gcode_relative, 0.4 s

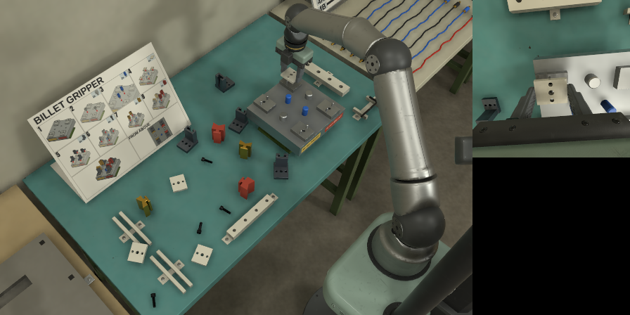R 627 -235 135, 0 -1 -100, -100 0 0, 52. Base. Camera -17 663 1251, 40 -40 -82, -71 -71 0

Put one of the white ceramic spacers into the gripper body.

G91 G1 X1.5 Y0.9 Z-12.4 A0.3 B-0.4 C-0.1 S41.6
